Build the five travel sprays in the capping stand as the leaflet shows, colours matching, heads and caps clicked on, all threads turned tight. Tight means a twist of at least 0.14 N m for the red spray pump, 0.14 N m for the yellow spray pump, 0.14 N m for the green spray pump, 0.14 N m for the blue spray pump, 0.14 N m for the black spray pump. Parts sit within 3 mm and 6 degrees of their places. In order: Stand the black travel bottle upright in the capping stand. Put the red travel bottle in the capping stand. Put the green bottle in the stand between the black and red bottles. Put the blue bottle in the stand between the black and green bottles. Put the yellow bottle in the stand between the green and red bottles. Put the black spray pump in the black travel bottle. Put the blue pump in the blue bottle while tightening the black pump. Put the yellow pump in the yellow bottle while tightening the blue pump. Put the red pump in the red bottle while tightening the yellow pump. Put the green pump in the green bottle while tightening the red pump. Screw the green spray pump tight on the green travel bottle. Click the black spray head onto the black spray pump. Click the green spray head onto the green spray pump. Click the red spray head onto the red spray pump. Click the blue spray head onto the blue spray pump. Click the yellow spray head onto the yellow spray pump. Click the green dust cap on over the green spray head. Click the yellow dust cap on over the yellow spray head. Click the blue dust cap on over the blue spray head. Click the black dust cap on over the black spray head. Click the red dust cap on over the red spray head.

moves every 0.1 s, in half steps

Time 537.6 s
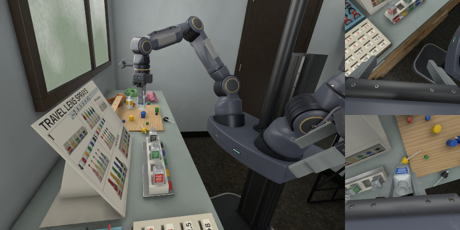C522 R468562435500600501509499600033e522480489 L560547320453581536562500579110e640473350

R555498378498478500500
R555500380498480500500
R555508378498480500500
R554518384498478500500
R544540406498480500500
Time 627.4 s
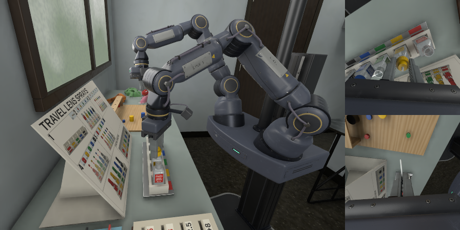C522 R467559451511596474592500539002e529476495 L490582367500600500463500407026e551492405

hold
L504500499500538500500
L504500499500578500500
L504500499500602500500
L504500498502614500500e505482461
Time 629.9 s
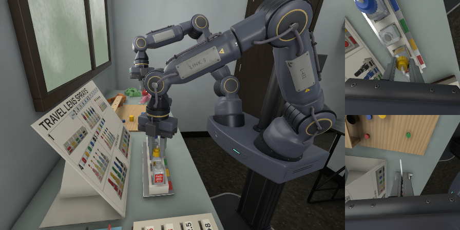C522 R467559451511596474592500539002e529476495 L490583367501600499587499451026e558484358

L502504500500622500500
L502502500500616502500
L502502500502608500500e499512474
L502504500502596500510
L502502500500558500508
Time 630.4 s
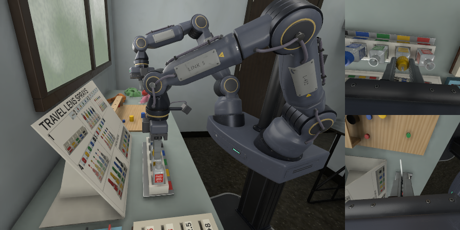C522 R467559451511596474592500539002e529476495 L490583367500600500511500401026e558487351

L504502499500522502500
hold
hold
L502498500500500500500
hold
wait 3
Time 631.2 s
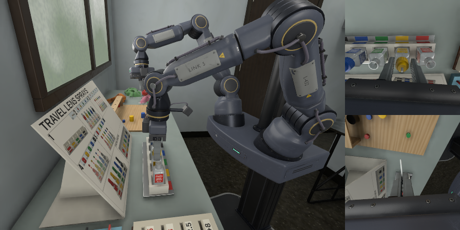C522 R467559451511596474592500539002e529476495 L490583367500600500507500400034e558488350

L502500500500464500500
L502500500500428500500
L502498500500404500500
L502496500500394500500
L502496500500392500500
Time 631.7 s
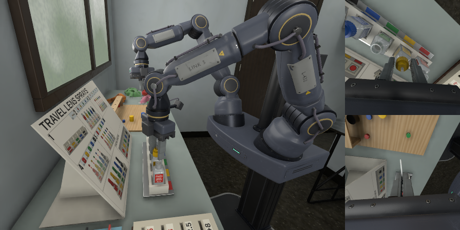C522 R467559451511596474592500539002e529476495 L490583367500600500571500429034e558486354

L502498500500390500500
L502498500500388500500
L502498500500392500500e497492539
L504498499500392500500
L504498499498392500500
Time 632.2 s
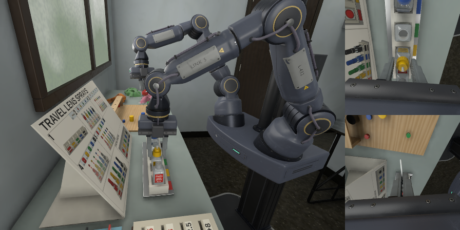C522 R467559451511596474592500539002e529476495 L490583367500600500598500520034e557483363

L502498500498396500500
L502498500500412500482
L502500500500448500500
hold
hold
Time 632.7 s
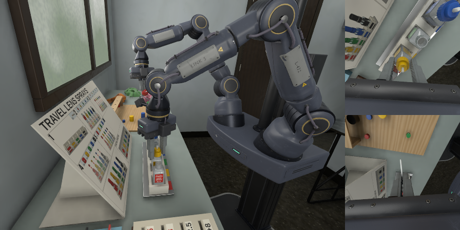C522 R467559451511596474592500539002e529476495 L490583367500600500575500566029e557482369

hold
hold
L504498499500506502500
L504498499500538500500
L502498498500576500500
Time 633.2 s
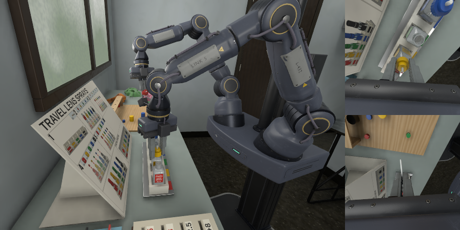C522 R467559451511596474592500539002e529476495 L490583367500600499586500551026e557482368

L502500498502602500500
L502500498502616500500
L502500500500620500500e500510470
L502500500500620500500
L504500499500620500500
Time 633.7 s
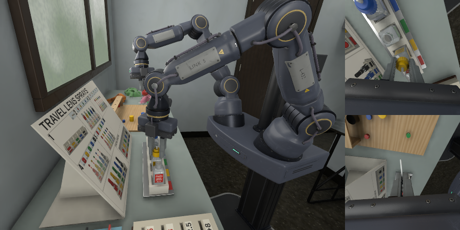C522 R467559451511596474592500539002e529476495 L490583367500600500587500451026e557484359

L504500498500618500500
L504500498500612500500
L502502498500602500500
L504502499500566500500
L504502499500534500500
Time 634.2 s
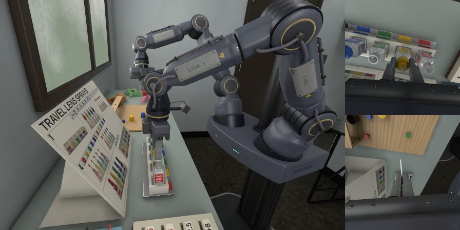C522 R467559451511596474592500539002e529476495 L490583367500600500527500404026e558487351

hold
hold
L502500500500500500514
hold
hold
hold
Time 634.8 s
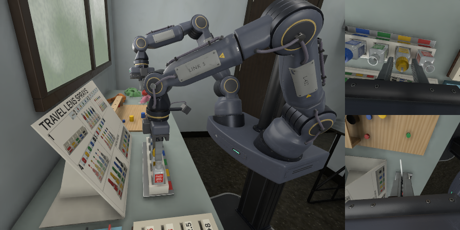C522 R467559451511596474592500539002e529476495 L490583367500600500525500403040e558488350

L502500500
hold
L502494500
L502466500
L502436502500496500500
L504420503506468501500
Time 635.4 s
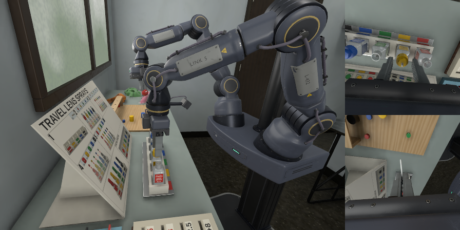C522 R467559451511596474592500539002e529476495 L490577367500600500525500403040e560485351

L505424507512436502503
L503438510516414502500
L504456514520402499500e524476513
L503470512524398495500
L504472514525398493500
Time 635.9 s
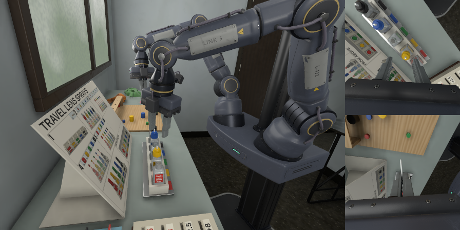C522 R467559451511596474592500539002e529476495 L491563369495599514584512447043e568479353

L503474512525398489500
R503498496 L505472511527398487500
R512498470494500499500 L504472514530398482500
R522498439489500495500 L504470514531396478500
R534498403483500494500e485508492 L503470512533396474500
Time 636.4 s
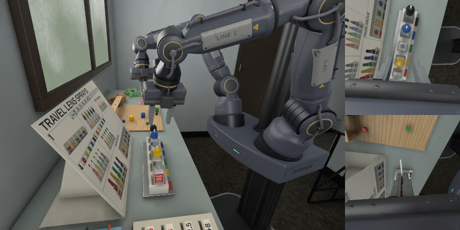C522 R469559445513595470592500539002e529476494 L491556373488595530593500538043e573475354

R541498380479500491500 L505472511535400471500
R548498369474500489500 L506472513534406469500
R547498363472500489500 L504470514536408467500
R549496361473500491500 L503470512538412463500
R546496367475500491500 L505472509538418463500
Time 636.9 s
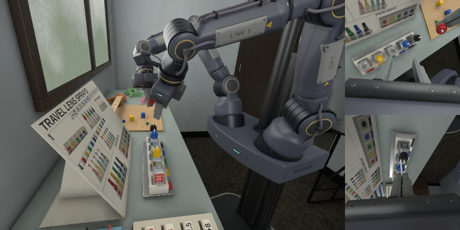C522 R480559411521585451592500539002e523479488 L492549376481587546528460587043e577473355

R541496380477500491500 L503472512534428465500e507492509
R537498396479502493500 L503472512532436468500
R527496424485502494500 L503480510525452473500
R519498447489500495500 L505486505518466480500
R511498472 L502492504509484491500
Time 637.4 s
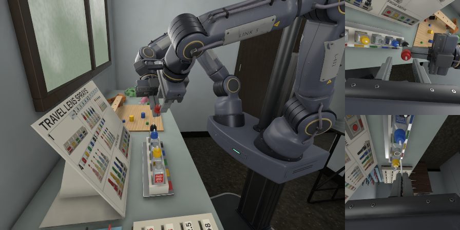C522 R488558388526575439592500539002e516483481 L492543378477580556472439574043e579471356

hold
L502498502
L502498502500500500500
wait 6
R500498502
hold
hold
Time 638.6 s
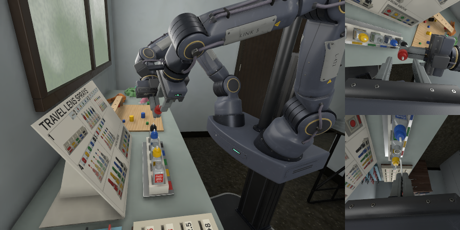C522 R488558387526575439592500539002e516483481 L492543379476579557470439573043e580471356

hold
L499512510498500498500
L495524521496500499500
L491534527496500499500
L491532525
L493528521498500500500
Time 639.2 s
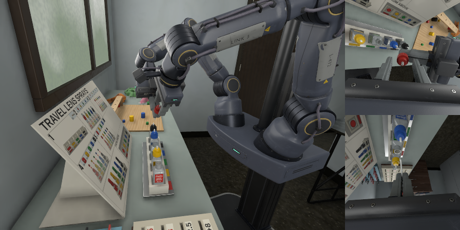C522 R488558387526575439592500539002e516483481 L490549383477581555469441574043e576472358

L496520515
hold
L502502502
L502498502500500500500
L502498502500500500473
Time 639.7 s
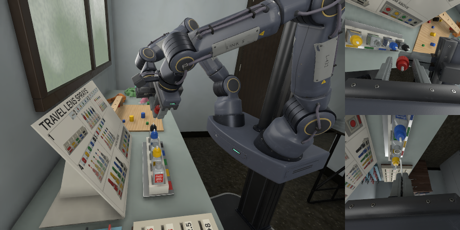C522 R488558387526575439592500539002e516483481 L489552385477581554469441575043e575473359

hold
hold
hold
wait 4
R504500499500500500514
hold
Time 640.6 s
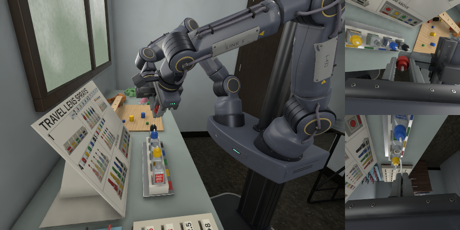C522 R488558387526575439592500538002e516483481 L489552385478581554469441575026e575473359

hold
hold
hold
hold
R497486510
R490466530e511494523
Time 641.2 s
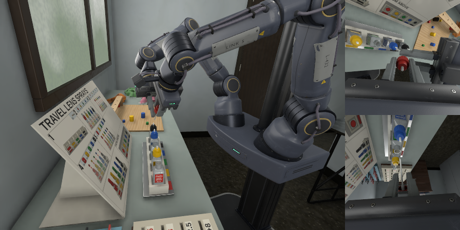C522 R488557388526575439592500539016e516483481 L489552385477581554469441575026e575473359

R477456559504500503500
R463462593515500506500
R453476619524500511500 L503498496499492494500
R448494632530500512500 L502500486500478482500
R447506636534500514500 L503500475498460470500
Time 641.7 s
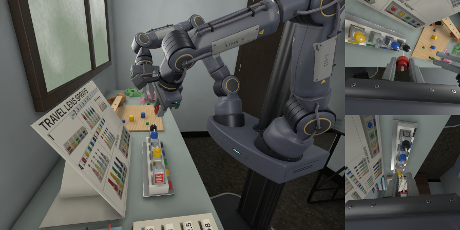C522 R477551415519586452592500538016e524478489 L489552383479583552456444571026e574473360

R446510634536500516500 L506500467497444460500
R459510620530496512504 L508498465496432456500
R474512600519488508500 L507498463496424454500
R486518595513476504500e497510523 L505498461494420456500
R488522608511466505500 L505498461494416456500
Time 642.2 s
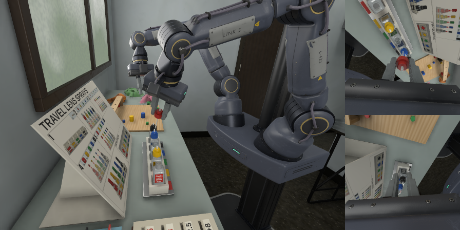C522 R468554444516595472587500549018e527477493 L490552374485592537407474526026e573472367

R487526623509460507500 L505498463493414461500e481504543
R486526631509458509500 L507498463491412463500
R485528635511458509500 L507498461490408465500
R485526633511458509500 L507498461490408469500
R483528633509458509500 L505498461489406473500
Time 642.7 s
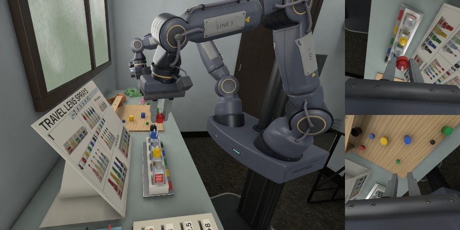C522 R463562478517598485563501577020e527480500 L491551364492598520414503449026e568473377

R483526635507458509500 L507498461487406475500
R483526635507458511500 L507498461485406480500
R483526635507458511500 L507500461484408484500
R482526631505458511500e495524539 L506512465484420488500
R482526629505458511500e493530541 L504530471487438492500e468526534
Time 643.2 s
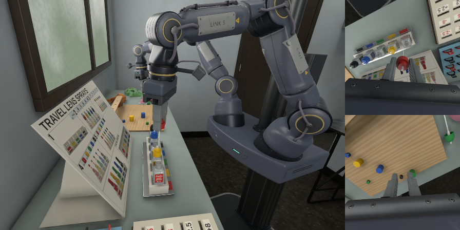C522 R458569513511599496530501595020e526484508 L492553355499600503475503403026e563477386

R480526632504458514500 L504542481491460495500
R480526632504458514500 L505542491496482499500
R483526621502460512500 L503530496
R487532604501464510500
R490540578501474508500 L502502500500500500500
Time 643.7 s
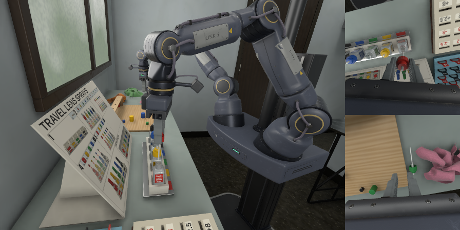C522 R453577544502600499496501600020e524494519 L493561353500600500488500401026e559480390

R492546551501484506500
R497546527501490504500
R500544512
R501530504502498502500
R502514500
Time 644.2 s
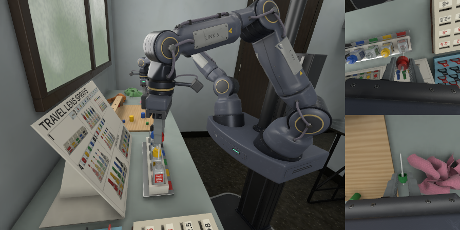C522 R452588550500600500489500599020e521501523 L492560353500600500488500401026e559480390

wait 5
R502496498
hold
hold
R504498498
hold
L504502498
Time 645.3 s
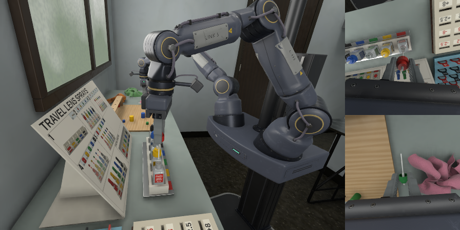C522 R452588549500600500490500599020e521501523 L493560353500600500488500401026e559480390

L503522496
R502502500 L505546495
R502522498 L503566496
R504544498 L504572498
R506558497 L504562499
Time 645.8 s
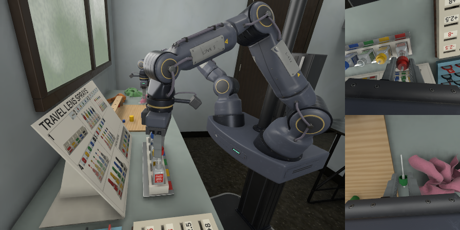C522 R452592549500600500490500599020e520502524 L493573352500600500488500401026e555484390

R504558499 L502544500
R502544500500500502500 L502530500
R504532498 L504524499
R504514498 L504514499
hold
